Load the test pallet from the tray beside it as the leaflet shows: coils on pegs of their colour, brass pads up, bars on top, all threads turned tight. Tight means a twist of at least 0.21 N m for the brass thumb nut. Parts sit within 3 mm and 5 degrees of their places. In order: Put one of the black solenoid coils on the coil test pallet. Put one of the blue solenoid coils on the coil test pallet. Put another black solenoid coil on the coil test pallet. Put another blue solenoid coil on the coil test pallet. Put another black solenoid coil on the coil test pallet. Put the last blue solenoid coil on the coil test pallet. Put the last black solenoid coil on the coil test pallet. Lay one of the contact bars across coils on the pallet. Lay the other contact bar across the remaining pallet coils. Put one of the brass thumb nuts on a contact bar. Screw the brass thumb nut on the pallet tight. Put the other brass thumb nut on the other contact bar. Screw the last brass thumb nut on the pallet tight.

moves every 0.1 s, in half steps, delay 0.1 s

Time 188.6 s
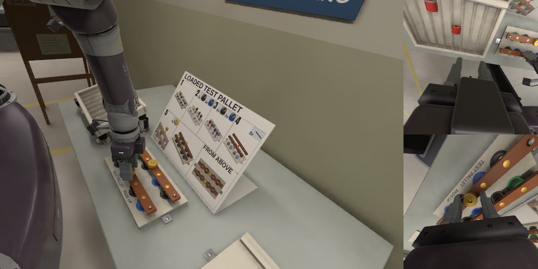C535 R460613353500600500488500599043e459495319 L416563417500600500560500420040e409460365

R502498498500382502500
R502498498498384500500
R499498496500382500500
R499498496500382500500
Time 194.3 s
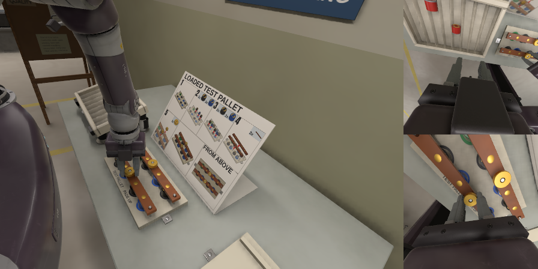C535 R460613353500600500598500518029e460495319 L416563417500600500560500420040e409460365

hold
R500498498500500500500
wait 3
R502498498500500500514
hold
hold
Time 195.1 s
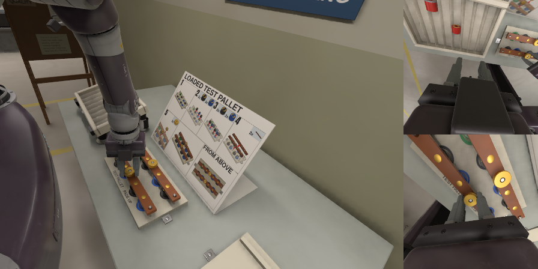C535 R460613353500600500598500518033e460495319 L416563417500600500560500420040e409460365

hold
R500498498500486500500
R500498500502442500500
R500500502502402500500
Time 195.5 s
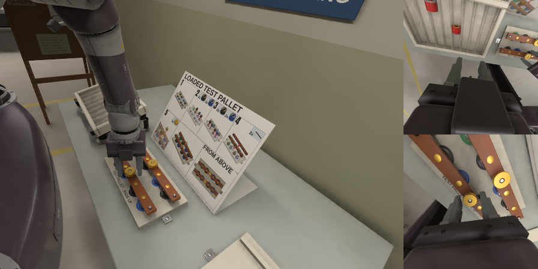C535 R460613353500600500598500522043e460495319 L416563417500600500560500420040e409460365

R500500500500386500500
R500498498500382500500
R500498498500382500500
R500498498500382500500
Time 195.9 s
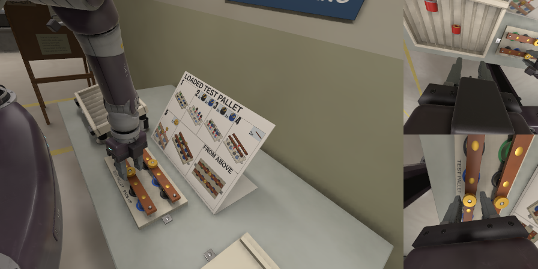C535 R460613353500600500551500586043e459495319 L416563417500600500560500420040e409460365

R500498498500384502500
R499498496500384502500
R500498498500384500500
R500498498500382500500
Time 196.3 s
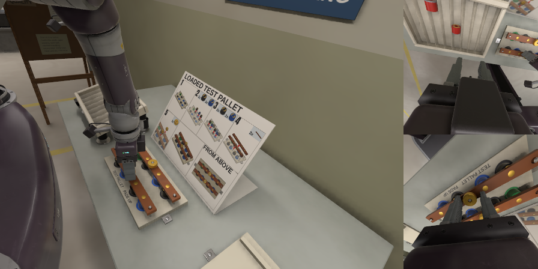C535 R460613353500600500465500594043e460495319 L416563417500600500560500420040e409460365

R500498498500382500500
R499498496500384500500
R500498498500382500500
R500498498500382500500
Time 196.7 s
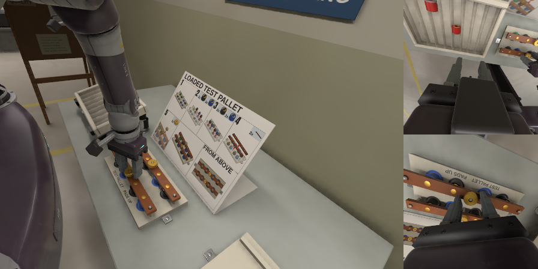C535 R460613353500600500409500541043e459495319 L416563417500600500560500420040e409460365

R500498498500382500500
R499498496500384500500
R500498498500382500500
R500498498500382500500
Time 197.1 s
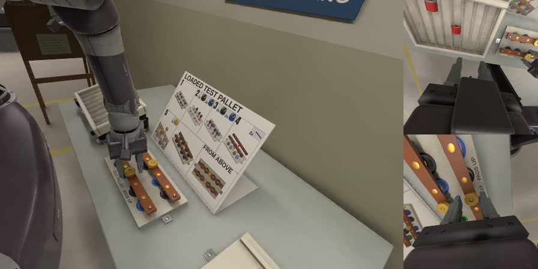C535 R460613354500600500411500455043e459495319 L416563417500600500560500420040e409460365

R500498498500384500500
R499498496500382500500
R499498496500382500500
R502498498500382500500
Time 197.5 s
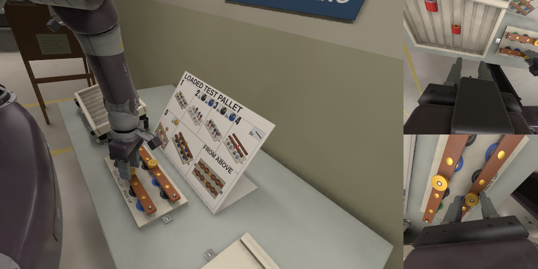C535 R460613354500600500492500400043e459495319 L416563417500600500560500420040e409460365

R502498498500382502500
R500498498500384502500
R500498498500384500500
R500498498502392500500
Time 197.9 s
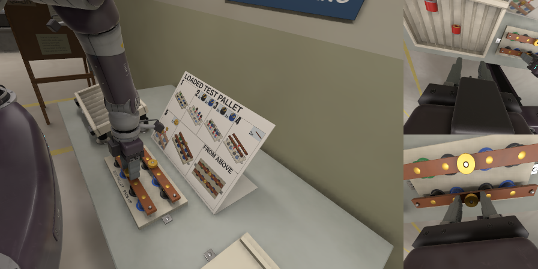C535 R460613354500600500572500431043e460495319 L416563417500600500560500420040e409460365

R499498496502436500500
R499498496500480500500
hold
hold
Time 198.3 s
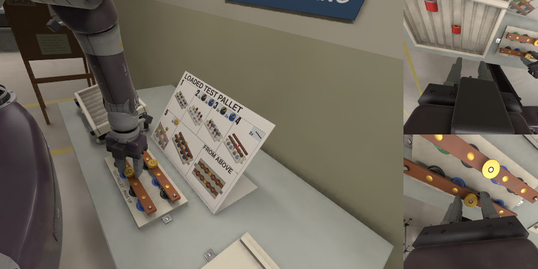C535 R460613353500600500597500476043e459495319 L416563417500600500560500420040e409460365

R500500498500504500482
R500500498500514500500
R500498498500554500500
R499498496502596500500
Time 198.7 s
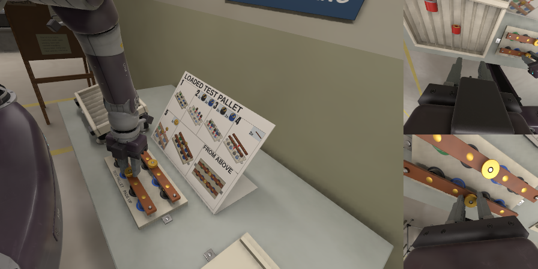C535 R460613354500600500596500471029e459495319 L416563417500600500560500420040e409460365

R500498498502614500500
R498498498500618500500
R498498498500618500500
R496498501500618500500
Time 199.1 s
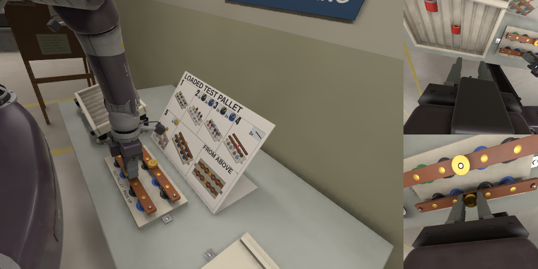C535 R461613353500600500546500411029e460495319 L416563417500600500560500420040e409460365

R496498501500618500500
R497498503502618500500
R497498503502616500500
R497498505502618500500
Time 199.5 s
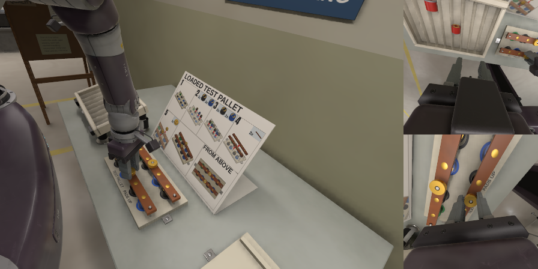C535 R461613353500600500460500408029e459495319 L416563417500600500560500420040e409460365

R499498504502618500500
R499498506502618500500
R499498506502618500500
R499498506504616499500
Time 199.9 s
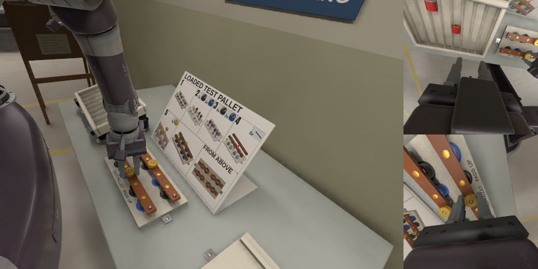C535 R460613352500600499403500475029e459495319 L416563417500600500560500420040e409460365

R501498506504618499500
R501498506504618499500
R503498505504618499500
R503498505502618500500
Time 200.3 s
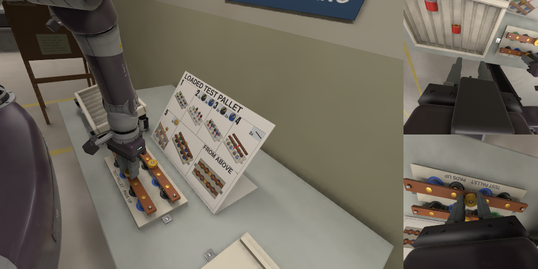C535 R460613353500600499420501559029e459495319 L416563417500600500560500420040e409460365

R503498505502618500500
R505498505502616498500
R505498503502618498500
R505498503502618498500
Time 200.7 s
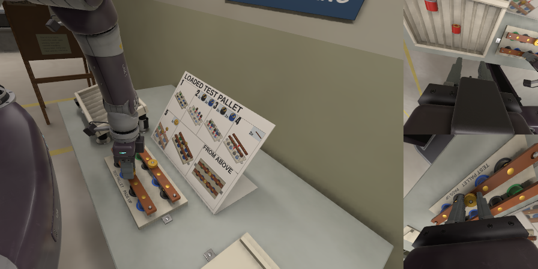C535 R460613353499600499495501600029e459495319 L416563417500600500560500420040e409460365

R505498503502618498500
R504498501502618498500
R504498501502618498500
R504498501502610498500
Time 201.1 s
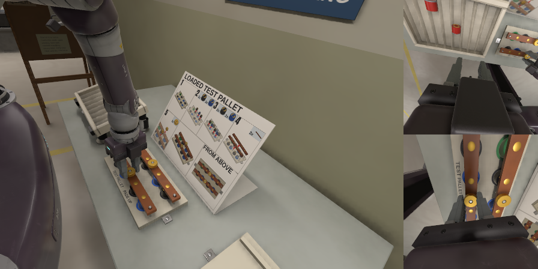C535 R460613353499600500575501566029e460495319 L416563417500600500560500420040e409460365

R502498500502568498500
R502498500
hold
R502498500500500500500
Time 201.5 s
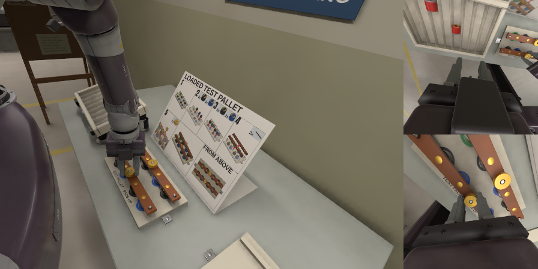C535 R460613353500600500598500519029e459495319 L416563417500600500560500420040e409460365

hold
hold
R502498500502500500514
hold
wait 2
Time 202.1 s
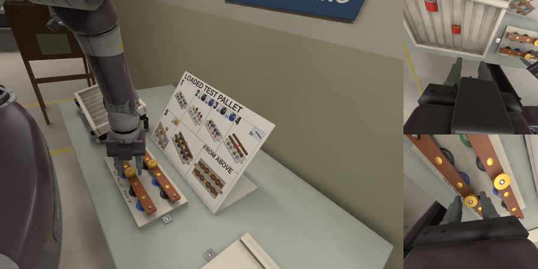C535 R460613354500600500598500518043e460495319 L416563417500600500560500420040e409460365

R500498498500492500500
R500498498500454500500
R500498498500414500500
R499498496500396500500
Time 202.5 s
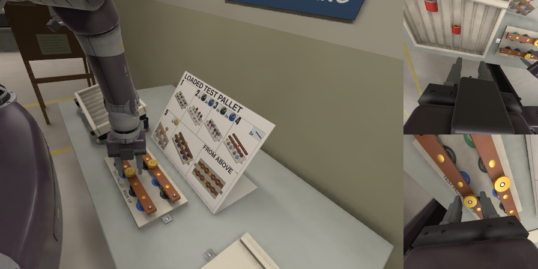C535 R460613354500600500594500533043e460495319 L416563417500600500560500420040e409460365

R499498496500392500500
R500498498500394500500
R500498498500392500500
R500498498500392500500
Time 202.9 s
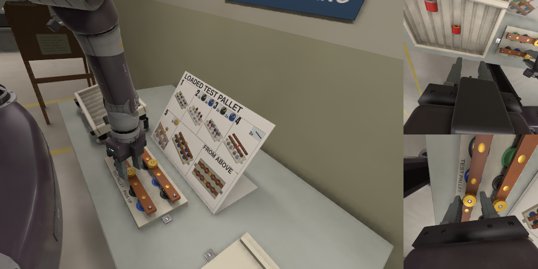C535 R460613354500600500542500591043e459495319 L416563417500600500560500420040e409460365

R499500496500394502500
R499500496500394502500
R502498498500394500500
R502498498500394500500
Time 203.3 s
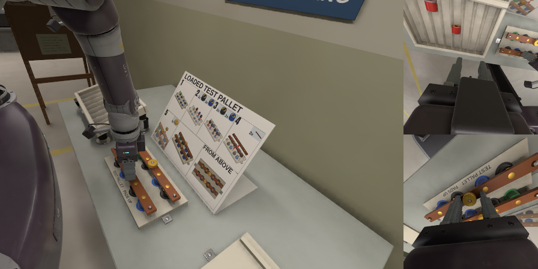C535 R460614353500600500462500593043e459495319 L416563417500600500560500420040e409460365

R500498498500394500500
R500498498500392500500
R500498498500394500500
R499498496500394500500
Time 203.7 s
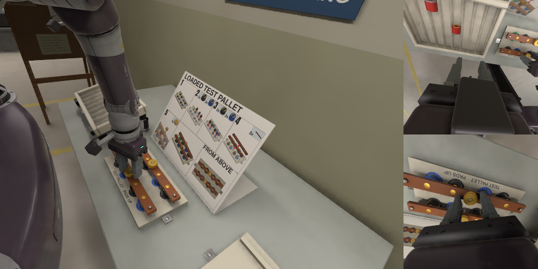C535 R460613354500600500411500545043e459495319 L416563417500600500560500420040e409460365

R499498496500394500500
R500498498500394500500
R500498498500392500500
R500498498500392500500
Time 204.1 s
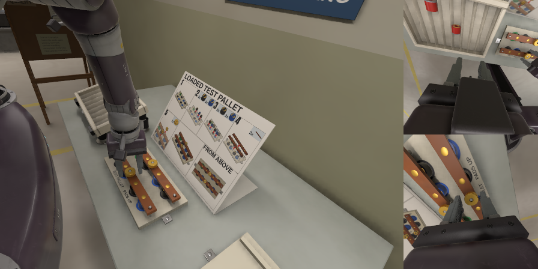C535 R460613354500600500406500466043e459495319 L416563417500600500560500420040e409460365

R499500496500402500500
R499500496500438500500
R501498496500478500500
hold
